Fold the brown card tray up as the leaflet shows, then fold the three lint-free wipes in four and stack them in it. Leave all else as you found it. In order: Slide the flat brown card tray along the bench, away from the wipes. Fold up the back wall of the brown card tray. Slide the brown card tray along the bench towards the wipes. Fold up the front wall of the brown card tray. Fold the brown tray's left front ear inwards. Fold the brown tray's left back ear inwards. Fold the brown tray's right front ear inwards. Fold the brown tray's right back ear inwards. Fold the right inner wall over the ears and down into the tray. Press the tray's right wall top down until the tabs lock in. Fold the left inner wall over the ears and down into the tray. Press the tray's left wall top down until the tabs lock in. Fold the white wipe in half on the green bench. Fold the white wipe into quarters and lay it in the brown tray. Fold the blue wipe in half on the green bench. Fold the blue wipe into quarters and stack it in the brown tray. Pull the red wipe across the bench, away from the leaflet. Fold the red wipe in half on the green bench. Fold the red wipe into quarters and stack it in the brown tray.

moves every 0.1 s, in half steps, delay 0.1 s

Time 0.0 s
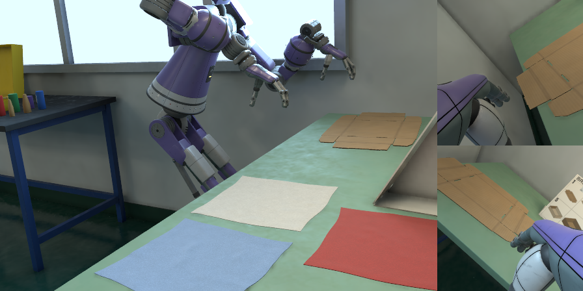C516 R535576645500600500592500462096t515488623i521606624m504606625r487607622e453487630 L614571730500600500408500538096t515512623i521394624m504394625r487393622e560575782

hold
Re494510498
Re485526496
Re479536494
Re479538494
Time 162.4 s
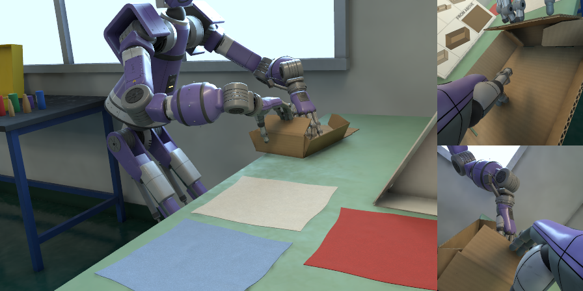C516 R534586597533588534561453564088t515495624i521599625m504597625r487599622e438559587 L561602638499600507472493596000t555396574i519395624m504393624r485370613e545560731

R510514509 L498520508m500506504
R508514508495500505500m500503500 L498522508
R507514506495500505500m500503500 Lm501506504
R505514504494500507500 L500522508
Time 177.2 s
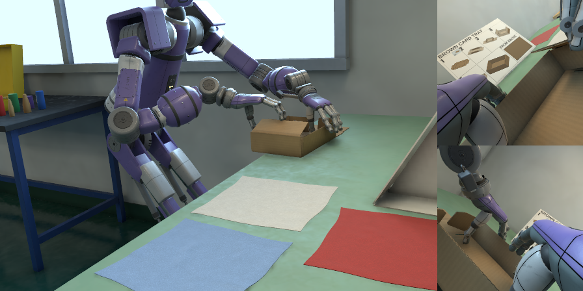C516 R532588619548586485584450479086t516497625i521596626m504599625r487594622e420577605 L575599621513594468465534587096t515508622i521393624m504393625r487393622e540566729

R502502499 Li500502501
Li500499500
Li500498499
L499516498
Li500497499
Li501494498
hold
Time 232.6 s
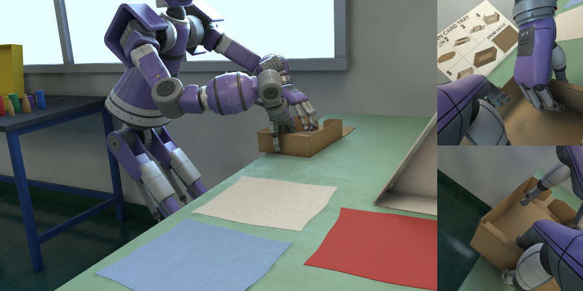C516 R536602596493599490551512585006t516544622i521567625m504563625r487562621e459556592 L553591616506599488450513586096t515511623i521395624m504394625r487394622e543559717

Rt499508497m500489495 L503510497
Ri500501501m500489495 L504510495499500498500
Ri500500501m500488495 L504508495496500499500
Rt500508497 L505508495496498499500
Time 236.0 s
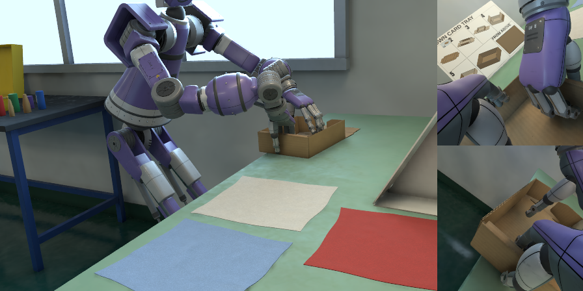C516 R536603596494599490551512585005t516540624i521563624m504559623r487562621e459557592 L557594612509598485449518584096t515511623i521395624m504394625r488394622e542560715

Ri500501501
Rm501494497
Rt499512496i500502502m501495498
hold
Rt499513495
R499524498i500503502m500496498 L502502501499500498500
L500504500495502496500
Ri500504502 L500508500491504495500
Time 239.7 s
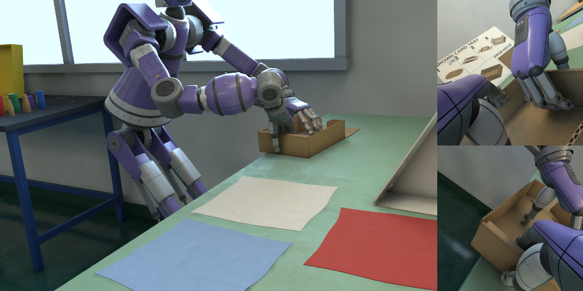C516 R536603596494599491551511585006t516541623i521564624m504560623r487562621e459557592 L557598611516593466460538584096t514511623i521395624m504394625r488393622e539565723

L504522499
L504522499500500500500t502500500
L507524498501500502500t502500500
L507524498501498504500
L507524498501498504500
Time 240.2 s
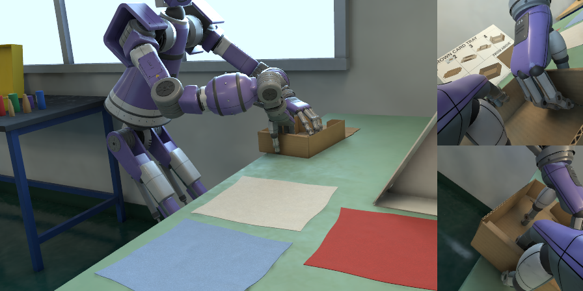C516 R536603596494599491551511585006t516541623i521563624m504560624r487562621e459557592 L557598611515593468460536584096t515512623i521395624m504394625r488393622e540564722

L507524498501500502500
Ri501509502 L507524498501500502500
L507522498
Rm500497500
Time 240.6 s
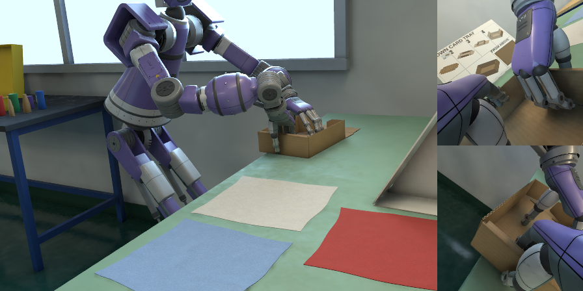C516 R536603596494599491551511585006t516541623i521564624m504560624r487562621e459557592 L558599611512595470458532585096t515513623i521395624m504394625r488395622e541563721

R500524500 Lt501498501r499498499
Lr498497499
Ri500509503 Lt501497501
Lr498496499
Lt501497501
Rm500497499 Lt502496501r498495499
L507520498
hold
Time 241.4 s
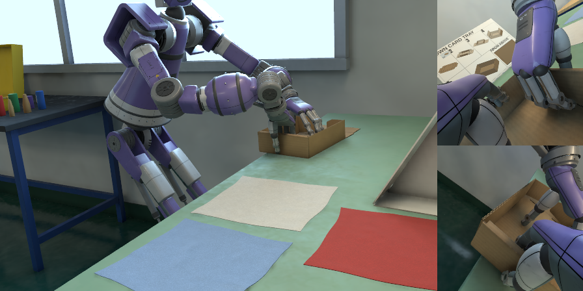C516 R536603596494599491551511585005t516542623i521564624m504560624r487562621e459557592 L558599611511595471458531585096t515513623i521395624m504394625r488396622e541563721

L507520496r499498499
Rt500513495m500497498 L507520496t500494502r501500500
L507520496t500493502r501500500
L507520496t500491502
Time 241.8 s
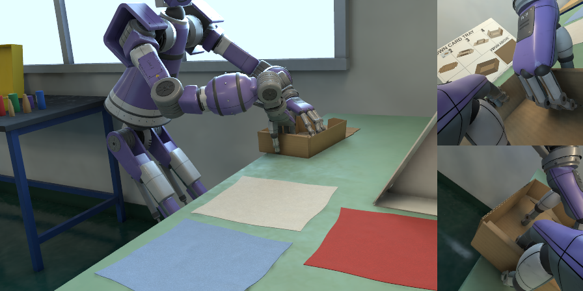C516 R536603596494599491551511585005t516542623i521564624m504560624r487562621e459557592 L558599610511595471458531585096t516515622i521395624m504394625r487393621e541562720

Lr500499500
Ri501510503 Lt499489503
Rm501497499
L507520496t498490502
Lt498491502r499499499
hold
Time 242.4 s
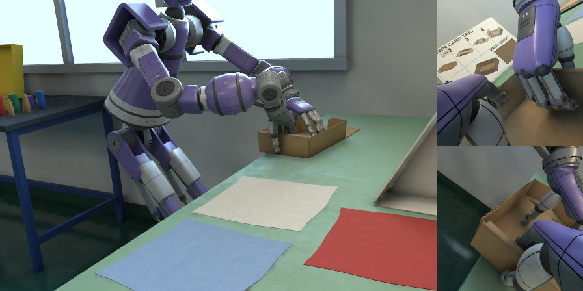C516 R536603596494599491551511585006t516542623i521564624m504561624r487562621e459557592 L558599610511595471458530585096t516515622i521395624m504394625r488394622e541562720

Lt498492501
Lr499498500
Lt497493501
L507518498t497491502i500501500m500502500r499500500
L504512499t497493502i500499500m500500501r500498499
L501500502m500499500r500497499
L498484508m500499500r500498500
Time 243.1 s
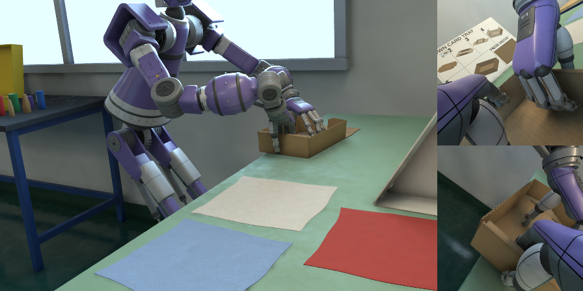C516 R536603596494599491551511585006t516542623i521564624m504561624r487562621e459557592 L558599610511595471458530585096t515513622i521398625m504395625r487394621e541562720

Ri500511503m499497498 L493464509496500499500t499499500r500500501
L493452510t502504500
L493446509t502505499
L495450509e517478507
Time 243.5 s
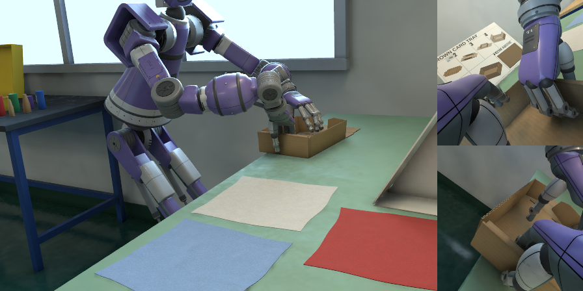C516 R536603596494599491551511585006t516542623i521564624m503561624r487562621e459557592 L557592612512595470458532585096t513509623i521396625m504394625r487392622e542561722

L498452508e517476505
Rm501497499 L500462506
L501472504
Rm501496499 L501486502
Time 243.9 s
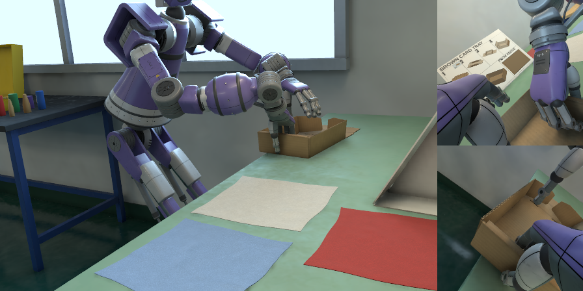C516 R536603596494599491551511585005t516542623i521564624m503561623r487562621e459556592 L556582614512595470458533585096t515512623i521396625m504394625r487393622e545557724

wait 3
L503502497
hold
Rt499512495
hold
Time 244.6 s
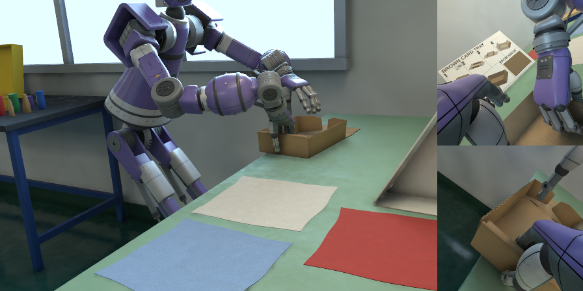C516 R536603596494599491551511585005t516542623i521564624m504560624r487562621e459556592 L556580614512595470458532585096t515512623i521396625m504394625r487393622e546557724

Ri500512503
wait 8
Rt499512496
hold
hold
Ri500513503
hold
hold
Rm500496499
L502502501
L496498507500498500500
Rt499511495i500513502 L487492515501496498500
L474488526501494498500
L464486533501492498500
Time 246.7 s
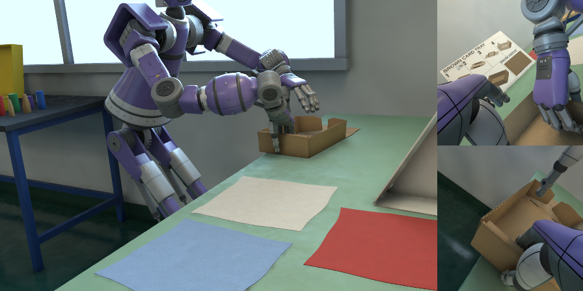C516 R536603596494599491551511585005t516542623i521564624m504560624r487562621e459556592 L554579616513594470457533584096t515512623i521396625m504394625r487393622e546557725

L454490537501490498500
L448494535499490496500e490518514
Rm500496498 L441504531495488495500e482526512
L436512530492488492500
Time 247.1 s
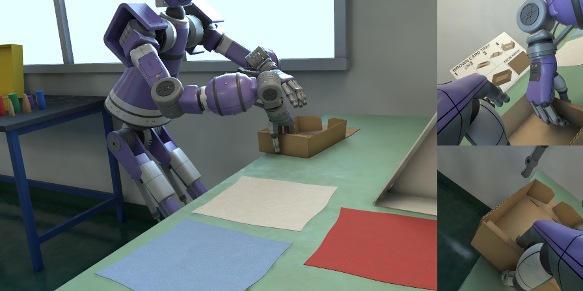C516 R536603596494599491551511585006t516542623i521564624m504560624r487562621e459557592 L545576623517594470452534581096t515512623i521396625m504394625r487393622e544560729

Ri500513503 L439520526486488490500
L444530522484486489500
L453538505483488487500
L460542487482490484500
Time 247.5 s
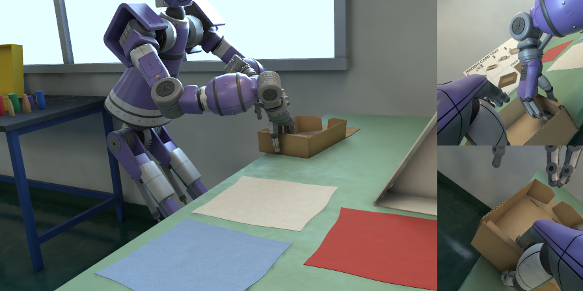C516 R536603596494599491551511585005t516542623i521564624m504560624r487562621e459557592 L532580629526589464448545572096t515512623i521396625m504394625r487393622e536570732

Rt500510496i501513504 L466548467478490483500e447542487
L467548455478490483500e447536475
L474546451482494484500
L484542452487496488500
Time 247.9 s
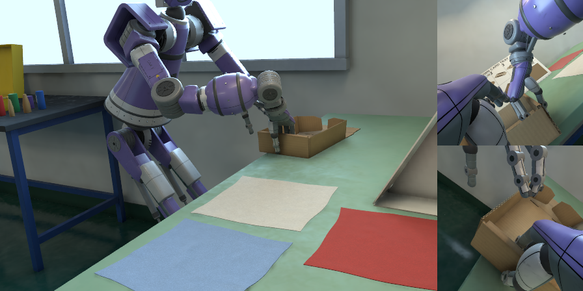C516 R536603596494599491551511585006t516541623i521564625m504560624r487562621e459557592 L525589624539579453449561560096t515512623i521396625m504394625r487393622e525579729

L496534462492498492500
L500528469493498494500
L504516480
hold
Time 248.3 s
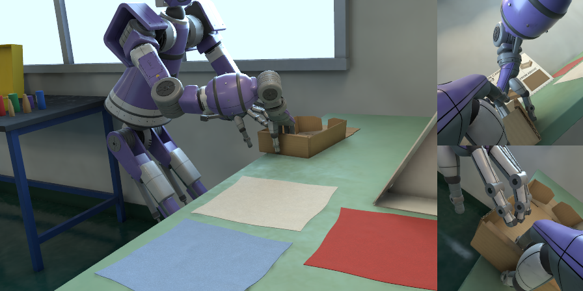C516 R536603596494599491551511585006t516541623i521563625m504560624r487562621e459556592 L523595615546572449452569554096t515512623i521396625m504394625r487393622e518582724

Ri500514502
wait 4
Ri500514503
Rm501497498
L502504499
L501508498
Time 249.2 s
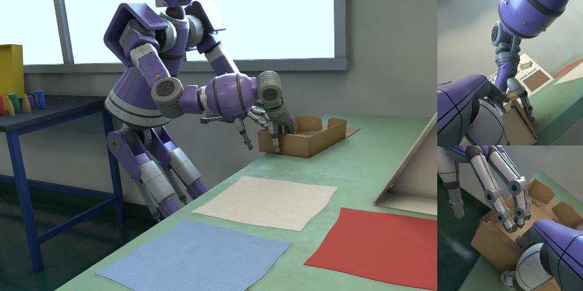C516 R536603596494599491551511585006t516542623i521564624m504560624r487562621e459556592 L523596614546572448452569554096t515512623i521396625m504394625r487393622e518582723

Rt499511496 L501510498
Rm500496499 L501512496
L501512496
L501512498
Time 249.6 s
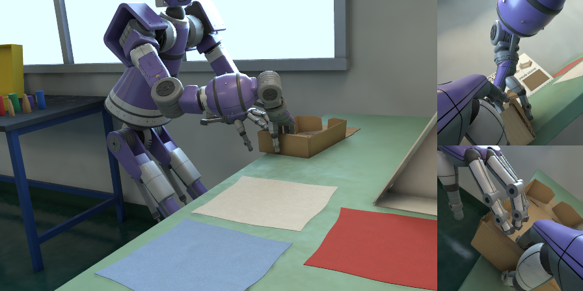C516 R536603596494599491551511585006t516542623i521564624m505561623r487562621e459556592 L523597614546572448452569554096t515512623i521396625m504394625r487393622e517583723

L502514501
L502516499i501500500
Rm500496499 L502518499
L502518499
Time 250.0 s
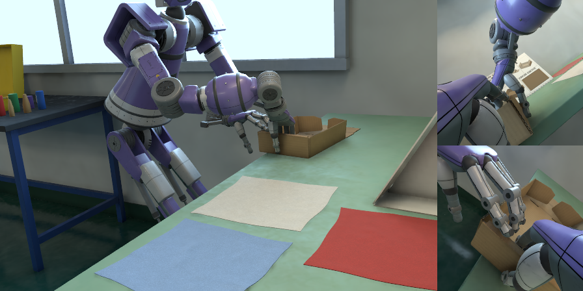C516 R536603596494599491551511585006t516542623i521564624m504561624r487562621e459556592 L522599614547571448452570553096t515512623i520392623m504394625r487393622e516583724

L502520499i501504502e504498499
Ri500514504 L503522497i502506502
L505522497i502509503
Rt499510495 L505522497i502512505
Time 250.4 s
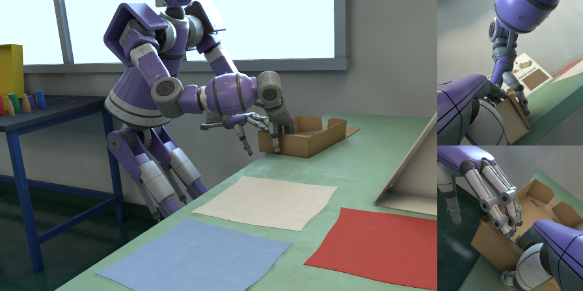C516 R536603596494599491551511585006t516542623i521564624m504560624r487562621e459556592 L522601614547571447453571553096t515512623i520386621m504394625r487393622e516583724

Rm500496498 L505520497i502515506
L501516496i503517506
Li504514505
Ri501516502
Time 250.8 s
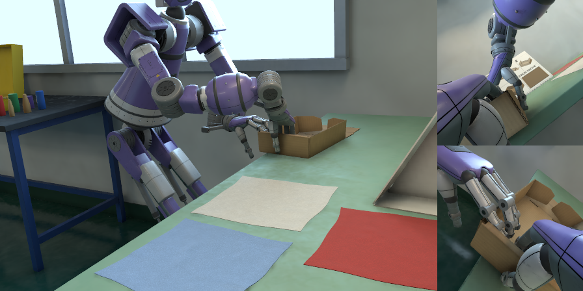C516 R536602596494599491551511585006t515540623i521563625m504560624r487562621e459556592 L523603615547571448452570552096t515512623i519394624m504394625r487393622e516583724

Rt500512496m500497498 Li504508503
R499524498i501516502 Li504508502
Rt500512496i501516503 Li505507502
R500524500 Li505506502
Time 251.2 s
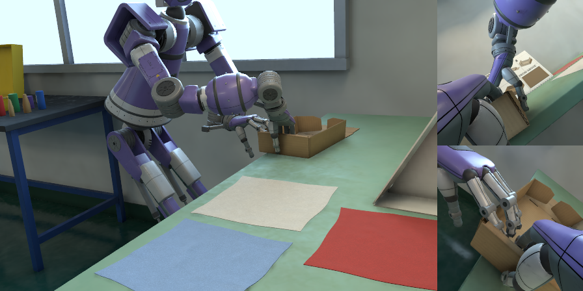C516 R536603596494599491551511585006t516542623i521564624m504560624r487562621e459556592 L523603615547571448452570552096t515512623i520397625m504394625r487393622e516583724

Li505504501
hold
Li505503501
Ri500515503
Li505502501
hold
Li505502501
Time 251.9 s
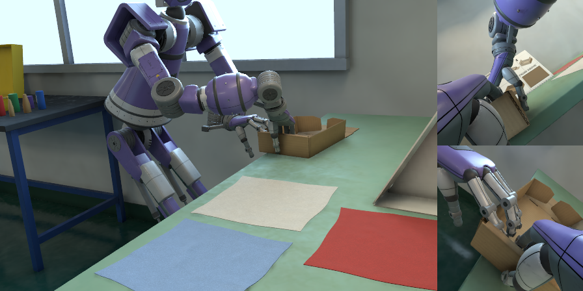C516 R536603596494599491551511585006t516542623i521564624m504561624r487562621e459556592 L523603615547572448451570552096t515512623i521396625m504394625r487393622e516583724

hold
hold
hold
Rm501495499 Li506503501
Rt500510496
Li506502501
Rm500495498
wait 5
Ri500515504
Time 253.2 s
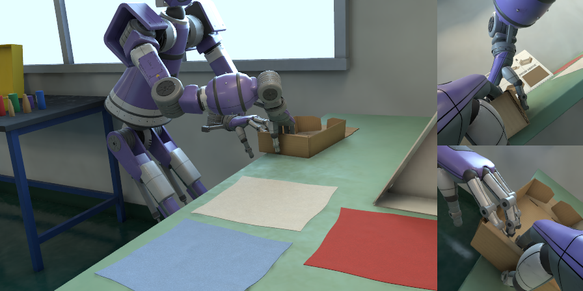C516 R536603596494599491551511585006t516541623i521564625m504560624r487562621e459556592 L523603615547572448451570552096t515512623i521394624m504394625r487393622e516583724

hold
hold
Ri500516503m500495497
hold
hold
hold
Ri500517502m500496498
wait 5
Li505502501
hold
hold
Ri501517503
Rm500496499
Rt500511496
hold
Li506502501
hold
Ri500517503
hold
Rm501495498
hold
Rt499505499i500514503m501499500r500499500
Rt500509497i500500501m500498500r500498500 L495496496
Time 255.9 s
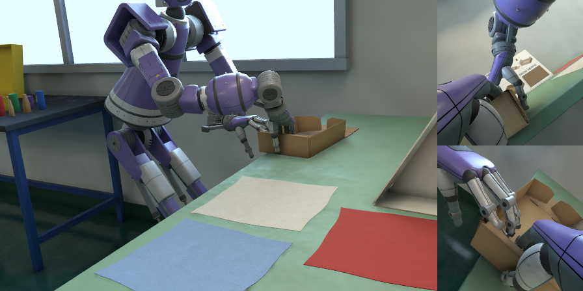C516 R536603596494599491551511585006t516541623i521564624m504561624r487562621e459556592 L523603615547572448451570552096t515512623i521394624m504394625r487393622e516583724

Rt502517493i499493499m500496499r500498500 L492480498504504501500
Rt502522489i499490497m500495498 L493458502506506502500i505502501
L494442507506508500500e526488503
Ri499491497m500495498r500499500 L505436518508514502500i504496499e543478516
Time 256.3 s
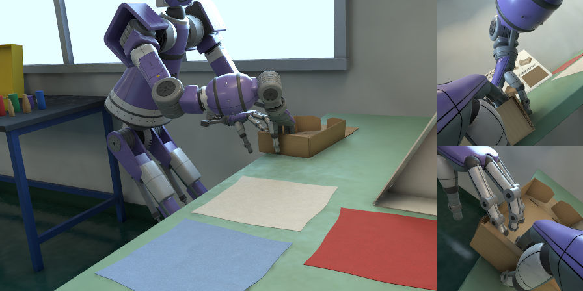C516 R536603596494599491551511585004t516541623i521561624m504559624r487560621e459557592 L523598616545574450451568555096t515512623i523399626m504394625r487393622e517583724

Rt502522490 L518442532511520505500i499497499e560466538
L530446550512524508500i496498499e571454557
L535452562514526510500i496498499e575444573
R499520498 L535460566514526510500e569436580
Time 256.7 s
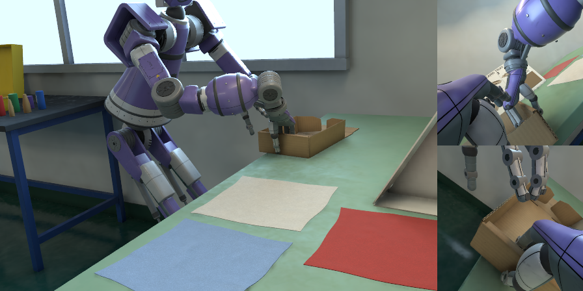C516 R536603596494599491551511585004t516541623i521561623m504559624r487559621e459557592 L526586624535579450457561566096t515512623i523396625m504394625r487393622e528576731

R499516498 L537468567512524508500i499497499e563428584
R499514498 L540476565512522508500
R499510498 L542480564513522506500
R499508498 L545482561513522506500
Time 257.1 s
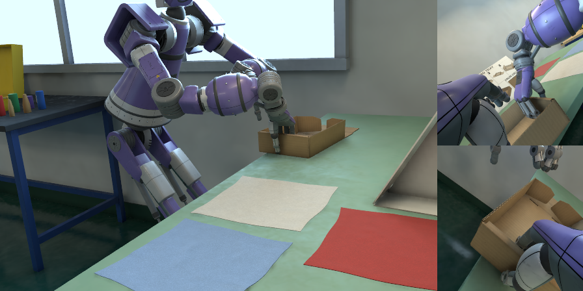C516 R536603596493599490551512585004t516542623i521562623m504559624r487559621e459557592 L534579640521586453468552579096t515512623i521394624m504394625r487393622e543558752

R499506498 L549484564513522506500
L549488564513522506500
R498504499498498501500 L548492566513522506500
R500506500498496501500 L544496564509522505500e498410566
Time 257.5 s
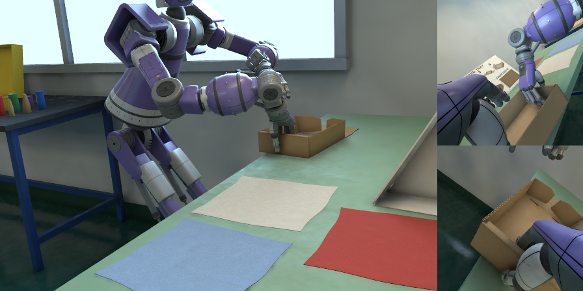C516 R536603596493599490551512585004t516542623i520562624m504560624r487559621e459557592 L542577651512590458478544587096t515512623i521394624m504394625r487393622e546544765

R500506500500494500500 L541500568508522502500
R500506500500494500500 L538504563506520502500
R500506500500494500500 L531506552503518503500
R500506500498494501500 L530506548504516501500
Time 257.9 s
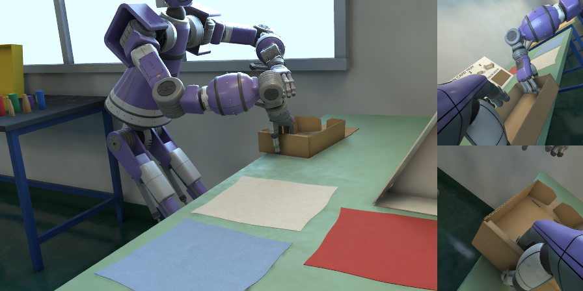C516 R536603596494599490548512587004t516542623i520562624m504560624r487559621e459556592 L550577665505592461491540591096t515512623i521394624m504394625r487393622e545528778

R498506499498494501500 L527508545504512501500
L525510543504512501500
R498506499500496500500 L522510541504512501500
R500506500500494500500 L523510544504516501500
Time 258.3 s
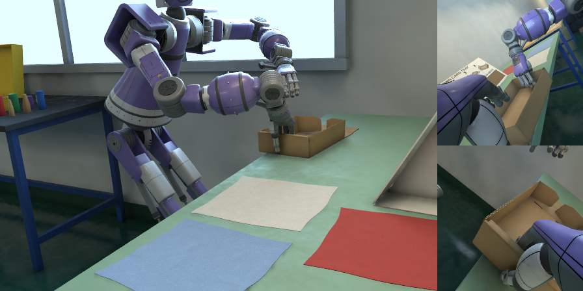C516 R536603596494599489545512588004t516542623i520562624m504560624r487559621e460556592 L555578674501593462499538593096t515512623i521394624m504394625r487393622e542520783

L526514555504520501500
R500506500498496501500 L532518563504522501500
L530520563504520501500
Rt501520491i500489497 L529522560502518501500
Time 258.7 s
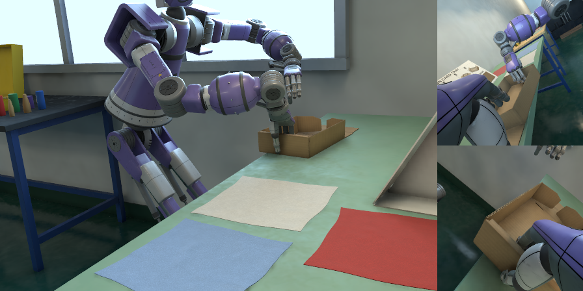C516 R536603596494599489542512590004t516542623i520563624m504559624r487559621e461556592 L561581686496594465511535593096t515512623i521394624m504394625r487393622e538521787

R498506499 L526530561502514501500
L524538561502512499500
L522546560502510499500
L520550555502510501500
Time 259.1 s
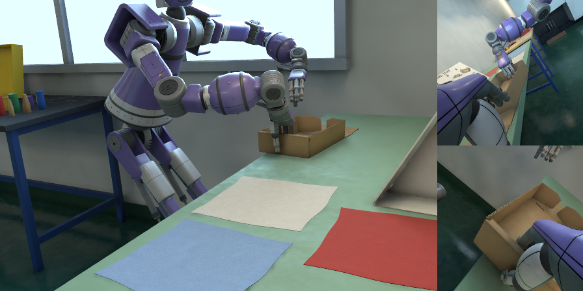C516 R536603596494599489542512590004t516542623i520563624m504559624r487559621e461556592 L566589700492594467522534591096t515512623i521394624m504394625r487393622e536523789

L516554552502508501500
L513550543502508501500
L509542536502506499500
L506528524502504499500
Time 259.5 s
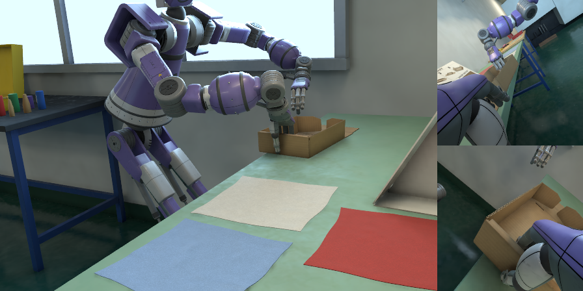C516 R536603596494599489542512590004t516542623i520563624m504559624r487559621e461556592 L569598709490594467526534590096t515512623i521394624m504394625r487393622e536525788

L503514511
hold
hold
Rt500520491
hold
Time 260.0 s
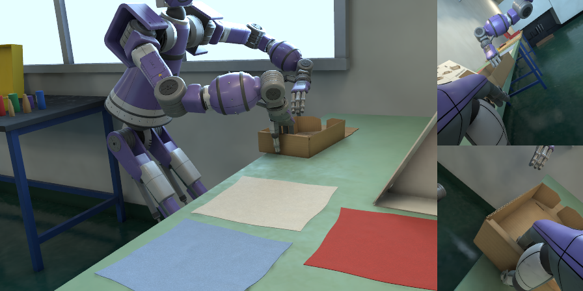C516 R536603596494599489542512590004t516542623i520563624m504559624r487559621e461556592 L570601711490594468527533590096t515512623i521394624m504394625r487393622e536526788

hold
L498498501
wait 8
Rt499520491i501488496
hold
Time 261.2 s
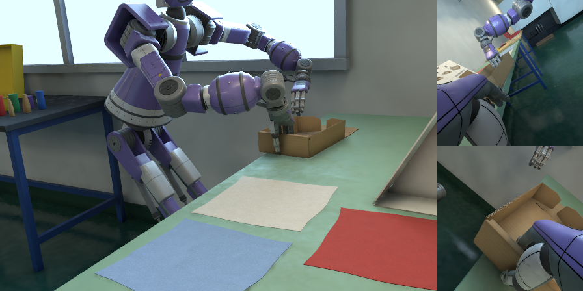C516 R536603596494599489542512590004t516542623i520563624m504559624r487559621e461556592 L569600712490594468527533590096t515512623i521394624m504394625r487393622e536526788

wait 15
R498504499t500526487i499485495m500493498
R498502499t500528485i499484494m500493497
R500500500
R500498500i500483494
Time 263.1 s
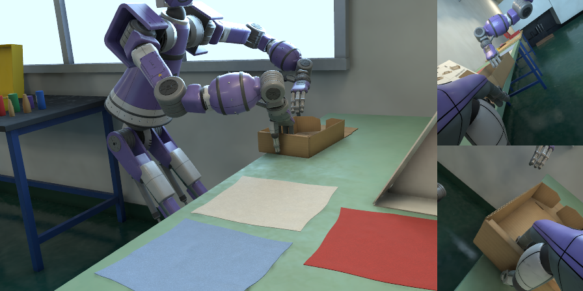C516 R536603596494599489542512590004t516542623i521562624m504559624r487559621e461556592 L569600712490594468527533590096t515512623i521394624m504394625r487393622e536526788

R500496500
R500494500
hold
hold
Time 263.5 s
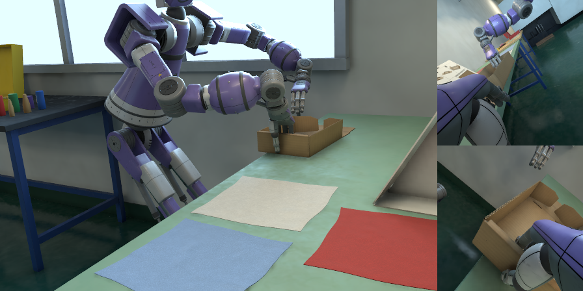C516 R536602596494599489542513590003t516542623i521562624m504559624r487559621e461556592 L569600711490594468527533590096t515512623i521394624m504394625r487393622e536526788

hold
hold
hold
hold
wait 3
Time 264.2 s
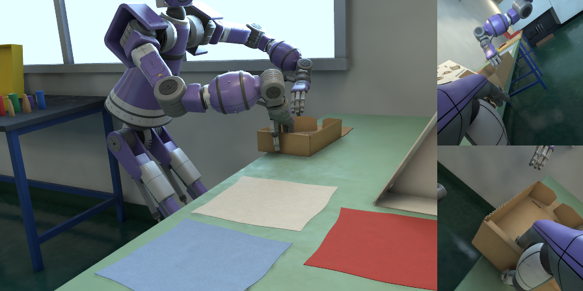C516 R536602596494599489542513590003t516542623i521562624m504559624r487559621e461556592 L569600711490594468527533590096t515512623i521394624m504394625r487393622e536526788

hold
R498500501
hold
hold
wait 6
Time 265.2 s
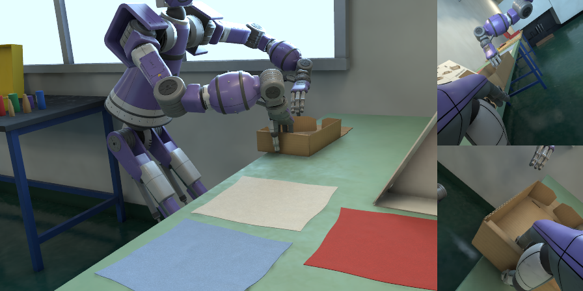C516 R536602596494599489542513590003t516542623i521562624m504559624r487559621e460556592 L569600711490594468527533590096t515512623i521394624m504394625r487393622e536526788

Rt500527486m501492496
hold
hold
hold
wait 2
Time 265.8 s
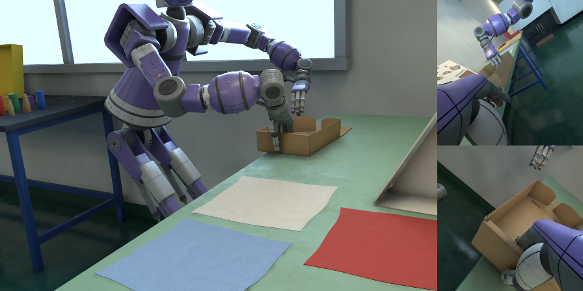C516 R536602596494599489542513590004t516542623i522562624m504559624r487559621e460556592 L569600711490594468527533590096t515512623i521394624m504394625r487393622e536526788

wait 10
R500500500500498500500i499483493
R500500500500496500500
R500500500500492500500
R500500500500490500500
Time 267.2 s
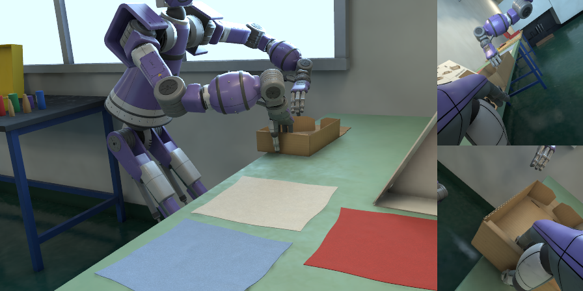C516 R536602596494599489541512590003t516542623i522562624m504559624r487559621e461556592 L569600711490594468527533590096t515512623i521394624m504394625r487393622e536526788

R500500500500490500500
R500500500500490500500
R500500500499488502500
R500500500499488502500
